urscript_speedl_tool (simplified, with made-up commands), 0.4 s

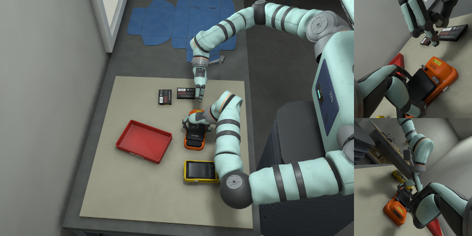R 59 895 720, -6 92 -38, -14 -38 -91, 0, tips 17 37 68, 15 40 105, 5 36 62. L 44 945 621, -1 100 -1, 99 1 -17, 40, tips 12 -4 99, 13 -76 99, 5 -37 59. Base. Camera 981, -2 81 58, 100 3 0

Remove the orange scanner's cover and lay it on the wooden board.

right: speedl(in_tool([0.000, 0.000, 0.000, 0.00, 0.00, 0.00]), a=5)
right: rq_move(255)
right: set_thumb([0.000, 0.000, 0.000])
right: set_index([0.000, 0.000, 0.000])
right: set_middle([0.000, 0.000, 0.000])
left: speedl(in_tool([0.004, 0.002, -0.008, 0.00, 0.00, 0.00]), a=5)
left: rq_move(178)
left: set_thumb([0.000, 0.000, 0.000])
left: set_index([0.000, 0.000, 0.000])
left: set_middle([0.000, 0.000, 0.000])
set_base([0.000, 0.000, 0.000])
